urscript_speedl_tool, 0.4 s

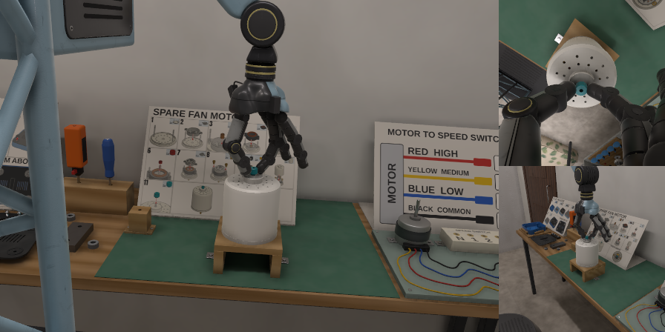R 28 279 851, 0 100 0, 85 0 53, 13, tips 0 -20 176, 30 106 171, 0 16 178, -30 106 170. Base. Camera 1285, 2 32 95, 100 -6 0

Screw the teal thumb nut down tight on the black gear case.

speedl(in_tool([0.000, 0.000, -0.001, 0.00, 0.00, 0.04]), a=5)
rq_move(220)
set_thumb([0.000, -0.023, 0.003])
set_index([0.000, 0.000, 0.000])
set_middle([0.000, 0.025, 0.006])
set_ring([0.000, 0.000, 0.000])
set_base([0.000, 0.000, 0.000])
